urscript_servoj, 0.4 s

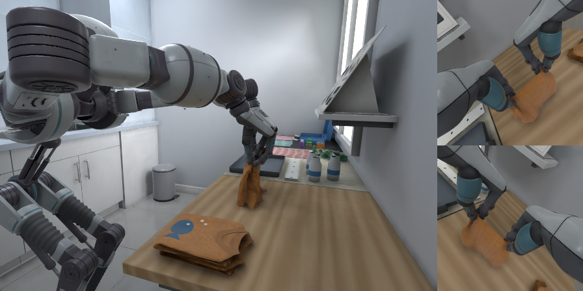R joints -37 139 75 102 79 -61 59, 811 -80 159, -12 9 -99, 98 16 -10, 0, tips 16 48 154, 31 62 155, 6 65 155. L joints 134 37 -93 95 83 -63 38, 827 42 159, -14 -5 -99, -90 42 11, 0, tips 21 -43 154, 29 -62 155, 6 -60 154. Torso joints 285. Base. Camera 816 -887 358, -15 97 -19, 99 15 1
servoj([-0.6456, 2.4314, 1.3119, 1.7747, 1.3872, -1.0614, 1.0215]) # right
rq_move(255) # right
set_thumb([0.016, 0.048, 0.154]) # right
set_index([0.031, 0.062, 0.155]) # right
set_middle([0.006, 0.065, 0.155]) # right
servoj([2.3365, 0.6521, -1.6243, 1.6600, 1.4480, -1.0995, 0.6661]) # left
rq_move(255) # left
set_thumb([0.021, -0.043, 0.154]) # left
set_index([0.029, -0.062, 0.155]) # left
set_middle([0.006, -0.060, 0.154]) # left
set_torso([0.285])
set_base([0.000, 0.000, 0.0000])

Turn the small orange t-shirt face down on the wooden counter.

servoj([-0.6782, 2.4212, 1.2955, 1.8112, 1.2806, -1.0266, 1.0811]) # right
set_thumb([0.025, 0.083, 0.138]) # right
set_index([0.028, 0.040, 0.145]) # right
set_middle([0.006, 0.054, 0.149]) # right
servoj([2.3124, 0.6706, -1.6541, 1.7017, 1.3655, -1.0315, 0.7111]) # left
set_thumb([0.025, -0.082, 0.138]) # left
set_index([0.028, -0.038, 0.144]) # left
set_middle([0.007, -0.049, 0.148]) # left
set_base([0.000, 0.000, -0.0001])
